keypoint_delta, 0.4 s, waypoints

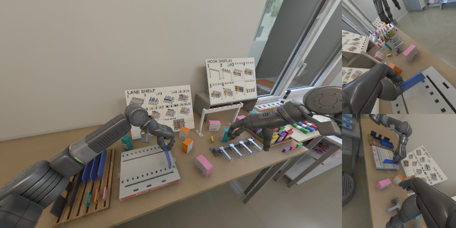R 289 319 293, 0 100 0, -89 0 45, 96, tips 15 -12 123, 21 106 124, 4 106 125, -13 107 122, -28 104 102. L -17 425 352, -1 100 -1, -95 -1 -31, 0, tips 15 -40 124, 24 -54 125, 6 -54 125, -10 -42 56, -22 -42 51. Base. Head -18 31. Camera 530, 1 56 83, 100 -2 0

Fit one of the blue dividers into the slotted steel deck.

R500500500 L501500500501501500501500500t503479491i498511495m499511494r500500501l501501501 B500500500
